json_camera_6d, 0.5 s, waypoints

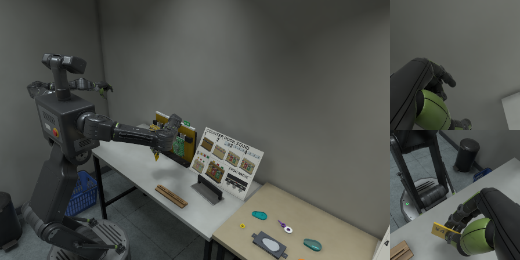R -226 135 1582, -2 99 11, -98 -4 19, 0, tips 15 39 124, 23 52 125, 6 51 125, -10 43 56, -22 42 51. L -605 -249 1885, 22 57 79, -48 77 -42, 38, tips 15 -10 124, 15 -83 126, 6 -44 74, -10 -41 66, -21 -39 59. Base. Camera 1829, 5 -88 -47
{"right": {"position": [-0.226, 0.135, 1.582], "rotation": [-0.192, 0.100, -0.976, -0.981, -0.044, 0.188], "gripper": 0.000, "thumb": [0.015, 0.039, 0.124], "index": [0.023, 0.052, 0.125], "middle": [0.006, 0.051, 0.125], "ring": [-0.010, 0.043, 0.056], "little": [-0.022, 0.042, 0.051]}, "left": {"position": [-0.605, -0.249, 1.885], "rotation": [0.849, 0.288, -0.444, -0.480, 0.770, -0.419], "gripper": 0.038, "thumb": [0.015, -0.010, 0.124], "index": [0.015, -0.083, 0.126], "middle": [0.006, -0.044, 0.074], "ring": [-0.010, -0.041, 0.066], "little": [-0.021, -0.039, 0.059]}, "base": [0.000, 0.000, 0.000]}

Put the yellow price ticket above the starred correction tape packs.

{"right": {"position": [-0.237, 0.049, 1.630], "rotation": [-0.651, 0.020, -0.759, -0.734, -0.274, 0.622], "gripper": 0.000, "thumb": [0.016, 0.053, 0.118], "index": [0.021, 0.044, 0.122], "middle": [0.005, 0.043, 0.121], "ring": [-0.010, 0.042, 0.057], "little": [-0.022, 0.042, 0.051]}, "left": {"position": [-0.605, -0.249, 1.885], "rotation": [0.849, 0.287, -0.444, -0.480, 0.770, -0.420], "gripper": 0.038, "thumb": [0.015, -0.010, 0.124], "index": [0.015, -0.083, 0.126], "middle": [0.006, -0.044, 0.074], "ring": [-0.010, -0.041, 0.066], "little": [-0.021, -0.039, 0.059]}, "base": [0.000, 0.000, 0.000]}
